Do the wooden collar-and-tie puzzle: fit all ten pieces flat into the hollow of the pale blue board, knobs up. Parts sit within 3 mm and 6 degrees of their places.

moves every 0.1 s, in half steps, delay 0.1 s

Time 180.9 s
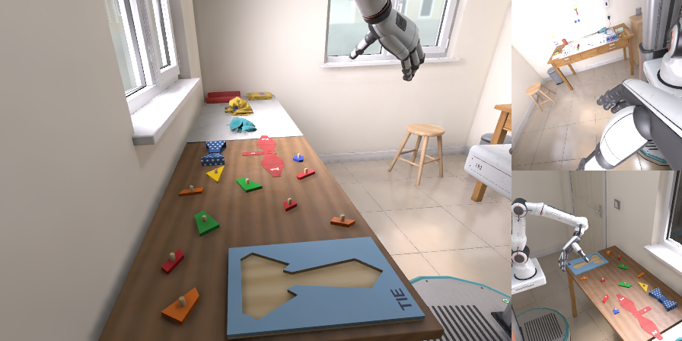C526 R595520476501565576596522480136t521485675i530648677m506649678r482650673l460647646e651437399

hold
Ri499500500m500498500
Ri497500500m500473498r500485502l500497502
Ri494500500m501437479r501441491l502469509
Ri493500499m502422446r502416458l509424494
Rm503443438r503428424l511413455
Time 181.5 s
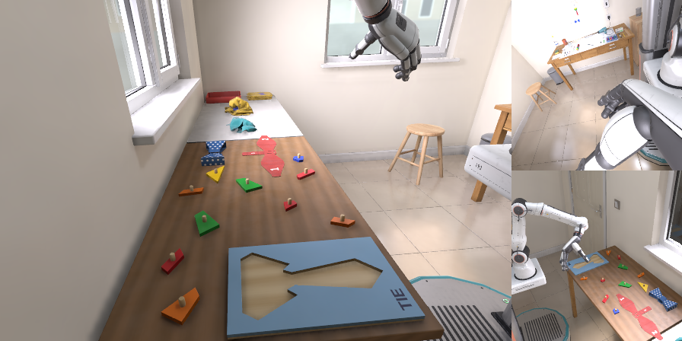C526 R595520476501565576596522480120t521485675i526648677m506602667r483610671l461628653e651437399

Rm502475455r501466432l506443432
Rm501495482r501493463l502483450
Rm500498491r501500491l499502478
Ri499501500m500500494r501500498l501501494
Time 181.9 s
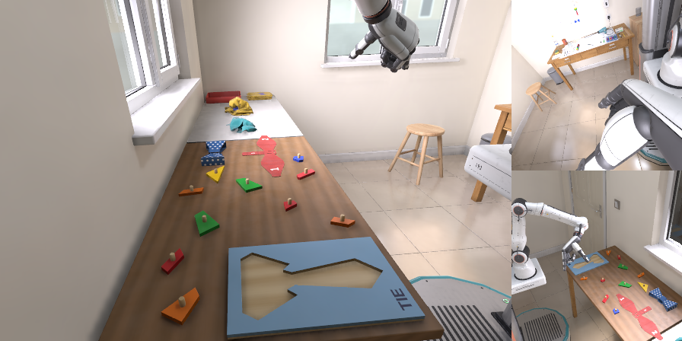C526 R594520476501565576596522480097t521484675i522643678m509562611r485557595l469554590e651437399

R496502500497498499500t500506501i499496500m500500495l501501495
R488506500495494499500t500511501i500490500r500500499
R473514497490488499500t500513501i500488500
R458522495485480497500t500513500i500489500
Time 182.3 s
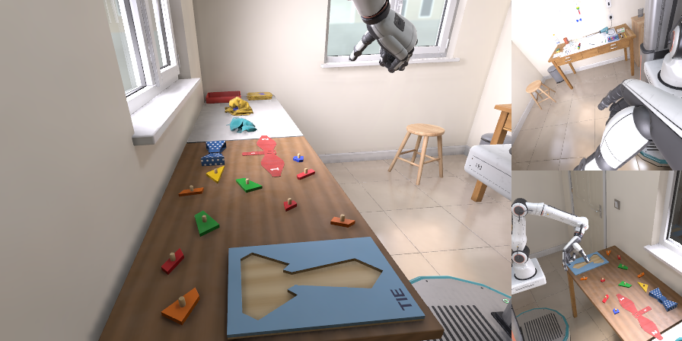C526 R592521476499567574596520483085t522493676i521636678m508562606r486557594l470556585e650438399

R441532490478472494500t500512500i500488500
R425540486473464493500t500513500i500488500
R413544481468458493500t500513500i500489500
R410546476468454493500t500512500i500488496
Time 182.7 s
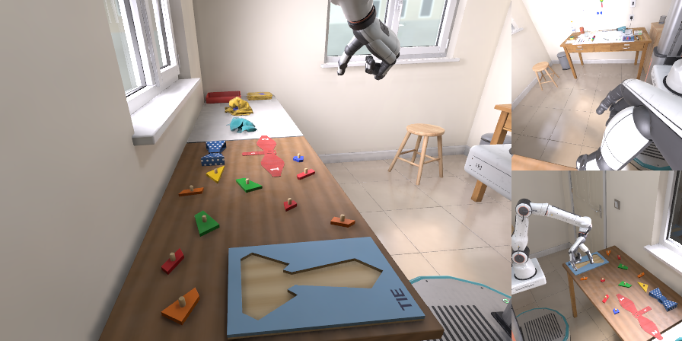C526 R577529473488579560599514502062t522508677i521621678m508562606r486557594l470556585e644439400

R412544473470452497500t500510499i500488489
R409544467470452497500t500509495i501488483
R412542464473452497500t500510487i502489483
R411542462474452499500t501509483i502490489
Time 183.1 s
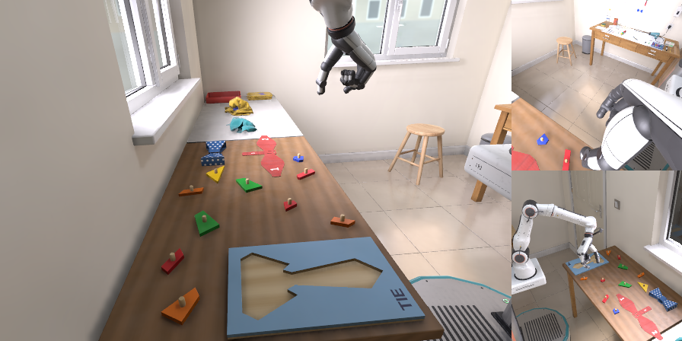C526 R557540465477591534594512532040t522522674i522604664m508562606r486557594l470556585e636442402

R410542457474450499500t500504490i502490495
R414540455477450500500t501505490
R414538453478450501500t501509494
R415536450478450501500t502511495i500498500
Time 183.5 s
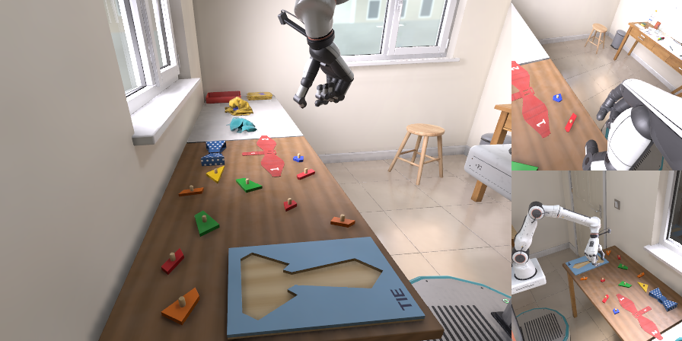C526 R537550454472596507577518561026t523531658i525593656m509562605r486557594l470556585e627446403

R415536445480448502500t500499502i500499500
R419536445482448506500t499499501i500495498m500500498r500500498l501500498
R420536442482448506500t500501499i500499500m501500500r500501500l501500500
R418534439485448506500t501502497i500501500m501500500
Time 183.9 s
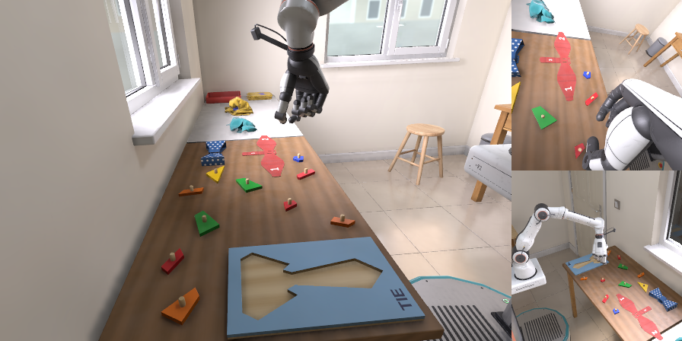C526 R518559441474595483549529582020t523535657i525591656m509562604r486557593l470556584e619451403

R418532439486446508500t502511496i501493498m500500498r500501497l500500498
R422530437487446510500t501503499i500499500m499500501r500499500l500500501
R424530438491448512500t500506499i500495499m499500498r500500498l500500498
R423530436494448513500t500499501i499505501m500500502r500500502l500500502
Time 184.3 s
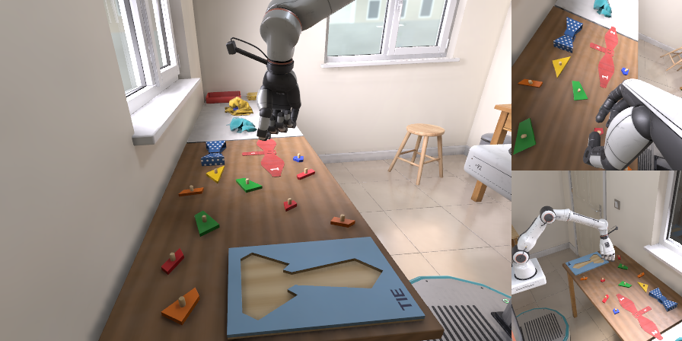C526 R501567426482592464513538592011t525542653i525588655m509562604r486557592l470556584e610458403

R425530435495448515500
R428530436496448516500t500498501i499504501
R428530436498448517500
R430530436499448519500
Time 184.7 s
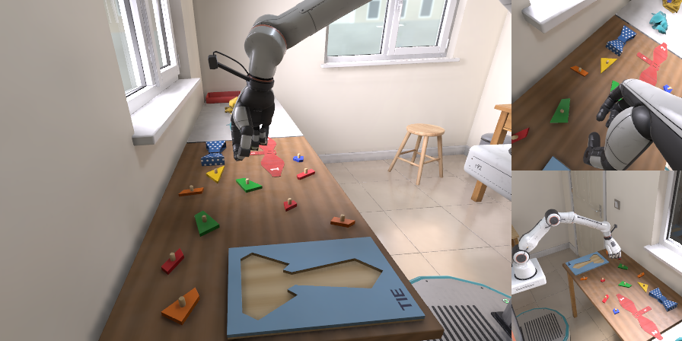C526 R485574412491589456473540587014t524542654i524592656m509562605r486557594l469556585e602466401

R430530436502448520500
R431532438504450523500
R433534437507452524500
R437536440510454524500
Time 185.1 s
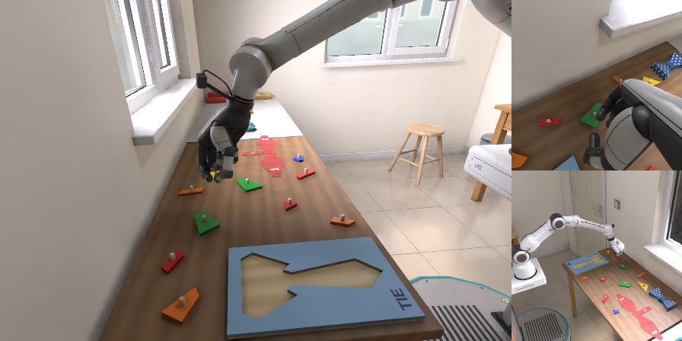C526 R470582398497590456436532570014t524541655i524592656m509562605r486557594l469556585e594476399

R438538441511456526500
R441544446512458528500
R447548452513462527500
R456548461514470524500
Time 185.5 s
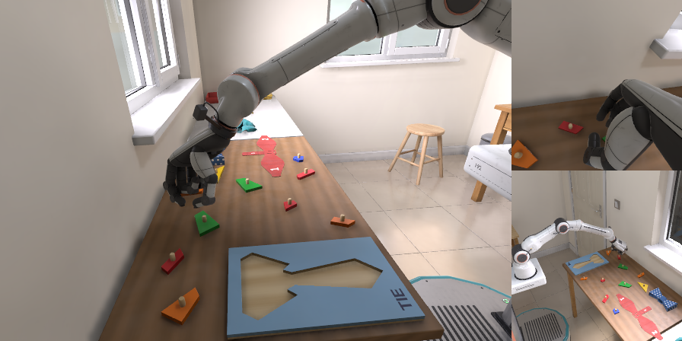C526 R456592385496593463412514545014t524541655i524592656m509562605r486557594l469556585e587488396

R469546474509480520500
R485544486505490513500
R494534494502496508500
R499520498
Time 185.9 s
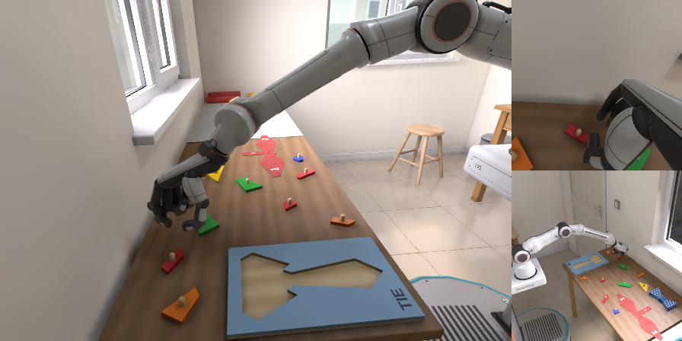C526 R450602381491595469405501533014t524541655i524592656m509562605r486557594l469556585e583498394

R500508500
R503504501
hold
hold
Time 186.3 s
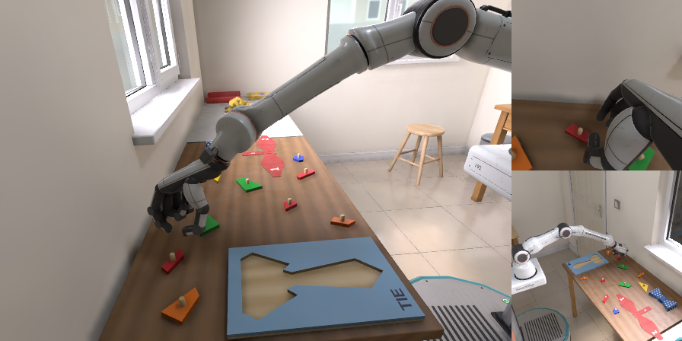C526 R449604380490595469405500533014t524541655i524592656m509562605r486557594l469556585e582500394

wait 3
R504496502
hold
R503496501
hold
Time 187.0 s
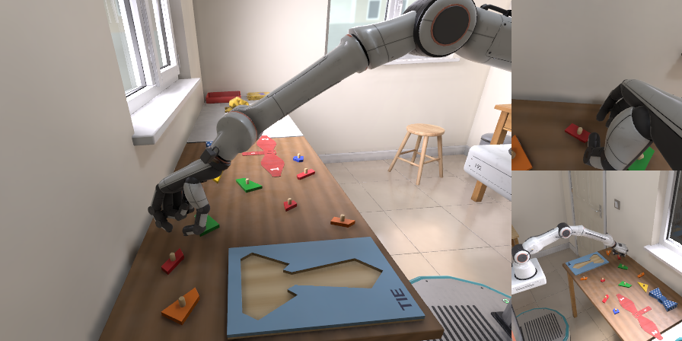C526 R450604381489595469406500533014t524541655i524592656m509562605r486557594l469556585e583499394

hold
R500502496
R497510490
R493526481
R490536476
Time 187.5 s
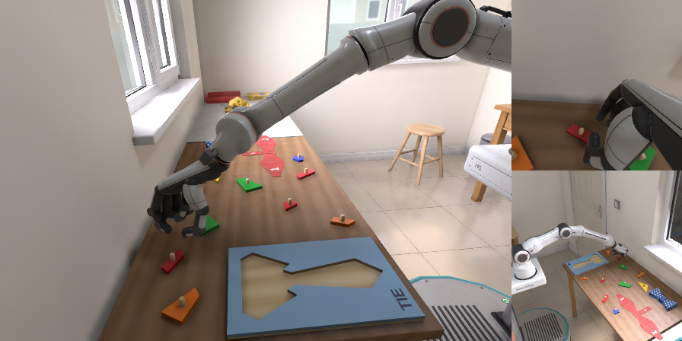C526 R449605379489595469405500533014t524541655i524592656m509562605r486557594l469556585e582501393

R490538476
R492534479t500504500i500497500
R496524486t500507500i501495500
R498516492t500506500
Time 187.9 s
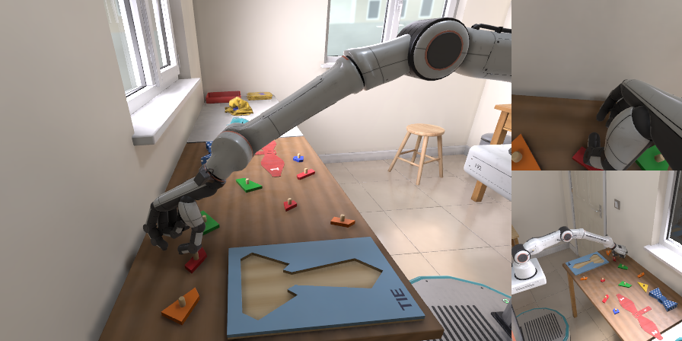C526 R447614374490595469405501533014t524542655i524592656m509562605r486557594l469556585e580510391

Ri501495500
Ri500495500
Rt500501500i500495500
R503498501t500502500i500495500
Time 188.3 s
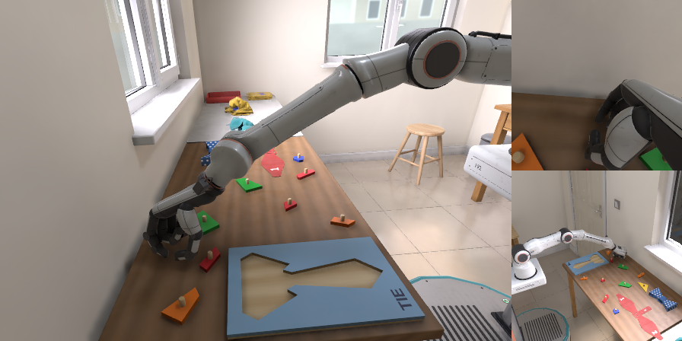C526 R446616373489595469405500533005t525548655i525586657m509562605r486557594l469556585e580512390

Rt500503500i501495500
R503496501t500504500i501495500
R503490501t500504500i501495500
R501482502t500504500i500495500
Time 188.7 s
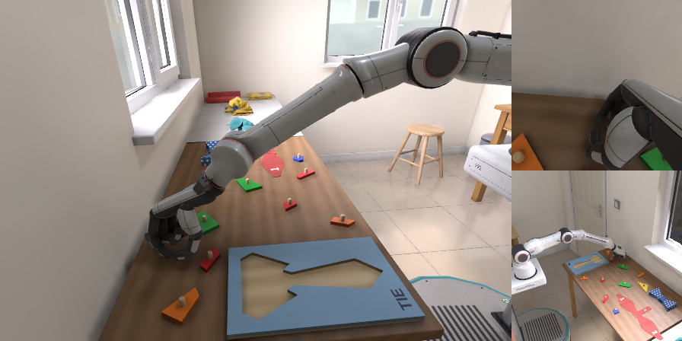C526 R446616373489595469406500533000t525551655i526580657m509562605r486557594l469556585e580512390

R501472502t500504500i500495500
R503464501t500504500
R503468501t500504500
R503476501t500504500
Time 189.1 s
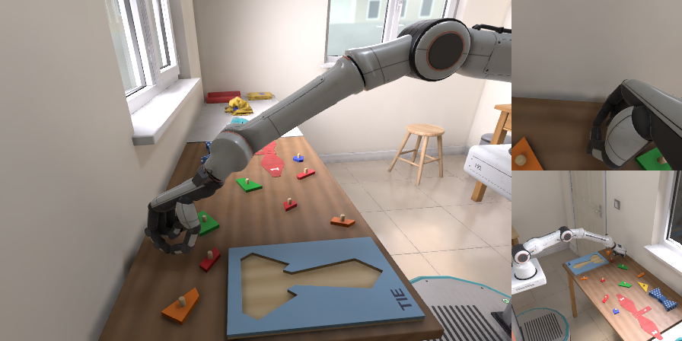C526 R446611373489594469406500533000t525555655i526575657m509561605r486557594l469556585e580508390

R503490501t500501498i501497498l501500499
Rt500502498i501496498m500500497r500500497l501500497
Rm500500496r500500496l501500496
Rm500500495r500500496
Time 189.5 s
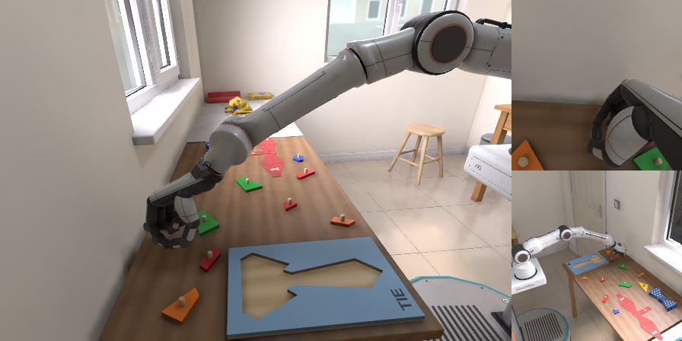C526 R446608373489595469406500533000t524556654i527574657m509561604r486557593l470556584e581506390

R504498502500502500500i500498499r500500497l500500497
R514498504500504500500t500498500i499503500m500500499r500500499l500500499
R525496504500506500500t500491501i498511500m500500503r500500503l500500502
R542496508500510500500t500485502i498514499r500500503
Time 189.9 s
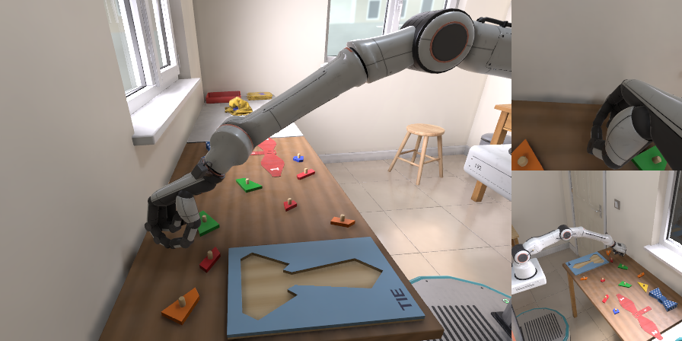C526 R447608373489595469406500534000t524556654i527574657m509562600r486557589l470556580e581505390

R553498511500514500500t500487501i498515500m500500503r500500503
R552498509500514500500m499500503r500500503l500500502
R546498508502512499500
R541500506501510497500t500499499
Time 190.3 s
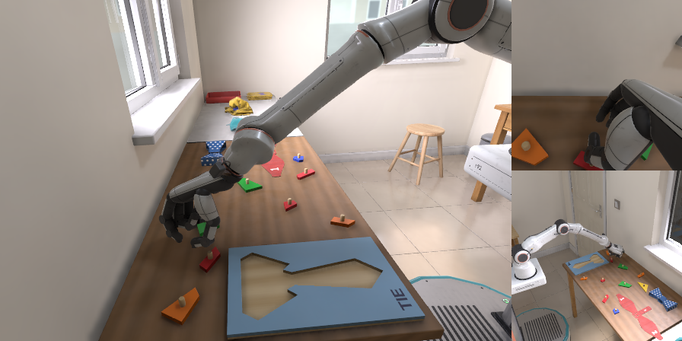C526 R457608375485594470410499543013t524542656i524591657m509561604r486557593l470556583e585492389

R538500506499510498500t500500499l501500501
R538500506501510497500
R537498504502510499500
R538498506500510500500
